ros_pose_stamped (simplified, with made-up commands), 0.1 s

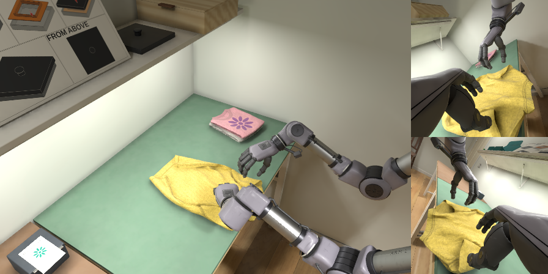R 604 -97 71, 21 27 -94, 58 74 35, 55, tips 15 12 124, 24 81 125, 5 82 125, -14 82 122, -35 82 109. L 604 77 71, 20 -28 -94, -54 77 -34, 54, tips 15 -12 124, 24 -81 125, 5 -82 126, -14 -81 122, -35 -82 109. Base. Camera 290 764 938, 41 -68 -61, -85 -52 1
right_pose: {position: {x: 0.6043, y: -0.0974, z: 0.0708}, orientation: {x: 0.320, y: 0.931, z: 0.166, w: 0.057}}
right_gripper: {position: 0.0546}
right_thumb: {thumb_x: 0.0150, thumb_y: 0.0119, thumb_z: 0.1238}
right_index: {index_x: 0.0236, index_y: 0.0814, index_z: 0.1252}
right_middle: {middle_x: 0.0050, middle_y: 0.0816, middle_z: 0.1252}
right_ring: {ring_x: -0.0139, ring_y: 0.0819, ring_z: 0.1217}
right_little: {little_x: -0.0355, little_y: 0.0824, little_z: 0.1091}
left_pose: {position: {x: 0.6036, y: 0.0768, z: 0.0709}, orientation: {x: -0.295, y: 0.939, z: -0.167, w: 0.052}}
left_gripper: {position: 0.0541}
left_thumb: {thumb_x: 0.0149, thumb_y: -0.0123, thumb_z: 0.1245}
left_index: {index_x: 0.0236, index_y: -0.0812, index_z: 0.1253}
left_middle: {middle_x: 0.0050, middle_y: -0.0815, middle_z: 0.1256}
left_ring: {ring_x: -0.0139, ring_y: -0.0814, ring_z: 0.1216}
left_little: {little_x: -0.0354, little_y: -0.0821, little_z: 0.1093}
base: {forward: 0.0000, left: 0.0000, turn_left: 0.000}

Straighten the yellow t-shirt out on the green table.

right_pose: {position: {x: 0.6086, y: -0.0938, z: 0.0703}, orientation: {x: 0.289, y: 0.948, z: 0.127, w: 0.038}}
right_gripper: {position: 0.0596}
right_thumb: {thumb_x: 0.0150, thumb_y: 0.0079, thumb_z: 0.1238}
right_index: {index_x: 0.0236, index_y: 0.0854, index_z: 0.1252}
right_middle: {middle_x: 0.0050, middle_y: 0.0856, middle_z: 0.1252}
right_ring: {ring_x: -0.0139, ring_y: 0.0859, ring_z: 0.1217}
right_little: {little_x: -0.0354, little_y: 0.0832, little_z: 0.1091}
left_pose: {position: {x: 0.6075, y: 0.0789, z: 0.0694}, orientation: {x: -0.272, y: 0.954, z: -0.125, w: 0.037}}
left_gripper: {position: 0.0593}
left_thumb: {thumb_x: 0.0149, thumb_y: -0.0083, thumb_z: 0.1245}
left_index: {index_x: 0.0236, index_y: -0.0852, index_z: 0.1253}
left_middle: {middle_x: 0.0050, middle_y: -0.0856, middle_z: 0.1256}
left_ring: {ring_x: -0.0139, ring_y: -0.0854, ring_z: 0.1216}
left_little: {little_x: -0.0354, little_y: -0.0841, little_z: 0.1093}
